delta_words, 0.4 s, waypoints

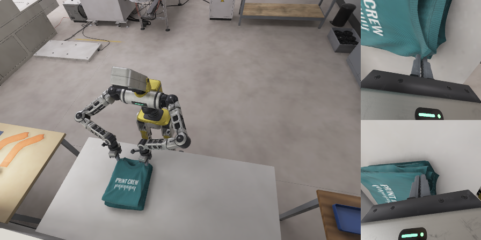R -558 1280 585, -2 96 -27, 6 27 96, 3. L -330 1278 539, -6 96 -26, 25 26 93, 4. Base. Camera 1391, -5 81 59, 100 6 0

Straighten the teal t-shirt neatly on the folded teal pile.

R right 1 down 15 away 4 tipaway 0 open 2 L right 1 down 15 away 5 tipaway 0 close 2
